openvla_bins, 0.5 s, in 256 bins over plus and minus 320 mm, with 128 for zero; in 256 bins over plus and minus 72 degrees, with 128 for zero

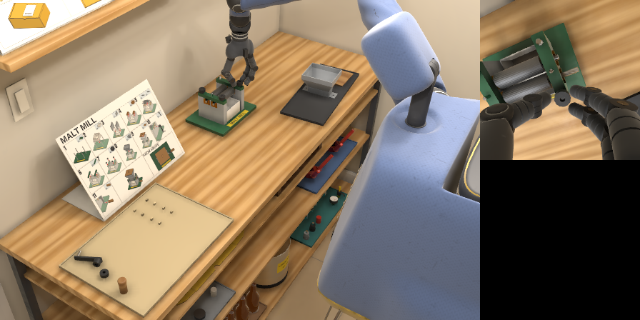R -3 -307 2216, -1 78 63, 86 -31 41, 27, tips 0 -25 176, 15 24 178, -15 25 178. Base. Camera 1297, 1 -78 -63

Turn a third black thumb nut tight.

129 128 127 129 89 97 46 128 128 128 128 128 128 128 128 128 128 128 128
